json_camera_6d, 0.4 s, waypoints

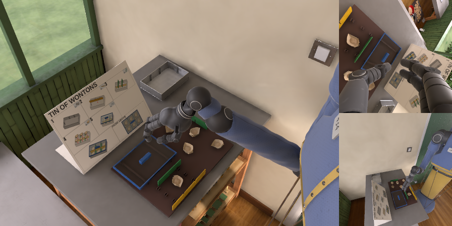R -50 87 1184, -53 50 68, -84 -42 -35, 22, tips 0 -23 176, 15 22 178, -15 22 178. Base. Camera 1171, 0 -67 -74
{"arm": {"position": [-0.050, 0.087, 1.184], "rotation": [-0.118, 0.756, -0.644, -0.837, -0.424, -0.345], "gripper": 0.022, "thumb": [0.000, -0.023, 0.176], "index": [0.015, 0.022, 0.178], "middle": [-0.015, 0.022, 0.178]}, "base": [0.000, 0.000, 0.000]}

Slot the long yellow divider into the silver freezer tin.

{"arm": {"position": [0.039, 0.168, 1.210], "rotation": [-0.440, 0.499, -0.746, -0.835, -0.533, 0.136], "gripper": 0.022, "thumb": [0.000, -0.023, 0.176], "index": [0.015, 0.022, 0.178], "middle": [-0.015, 0.022, 0.178]}, "base": [0.000, 0.000, 0.000]}
